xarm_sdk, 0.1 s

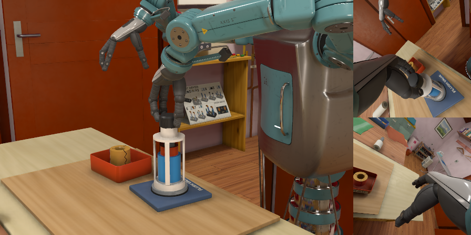R 526 -181 260, 0 0 -100, 100 0 0, 96, tips 15 -12 123, 21 106 124, 4 106 125. L 473 175 193, 0 1 -100, -31 95 1, 50, tips 15 -14 124, 21 -80 126, 4 -79 126. Base. Camera 670 1128 447, -21 -94 -25, -98 22 -1
right.set_servo_cartesian([526.2, -181.4, 260.3, -179.9, 0.0, 90.1])
right.set_gripper_position(850)
right.move_thumb(15.0, -12.0, 123.1)
right.move_index(21.2, 105.6, 124.3)
right.move_middle(4.0, 106.3, 125.3)
left.set_servo_cartesian([472.8, 175.3, 192.9, 179.7, 0.1, -161.9])
left.set_gripper_position(445)
left.move_thumb(15.0, -14.0, 124.5)
left.move_index(21.0, -79.8, 125.6)
left.move_middle(3.7, -78.9, 125.6)
base.move(0.0, 0.0, 0.0)

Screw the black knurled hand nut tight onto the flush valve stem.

right.set_servo_cartesian([526.3, -181.7, 260.3, -180.0, 0.0, 90.0])
left.set_servo_cartesian([472.5, 174.2, 193.9, 180.1, -0.2, -142.9])
left.set_gripper_position(446)
left.move_thumb(14.8, -14.1, 124.5)
left.move_middle(3.8, -78.3, 125.6)
